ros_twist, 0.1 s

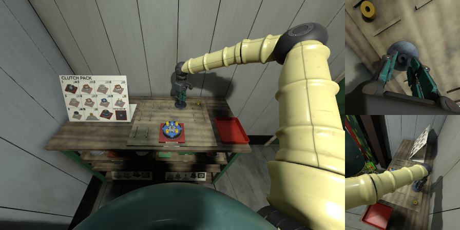R 818 -133 868, 0 0 -100, -63 78 0, 36. Base. Head -5 45. Camera 131 -8 1395, 71 -7 -70, -9 -100 0

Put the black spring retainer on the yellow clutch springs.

twist: {linear: {x: -0.003, y: -0.010, z: -0.075}, angular: {x: 0.00, y: 0.00, z: 0.00}}
gripper: {position: 0.044}
cmd_vel: {linear: {x: 0.000, y: 0.000}, angular: {z: 0.00}}
head: {pan: 0.00, tilt: 0.00}
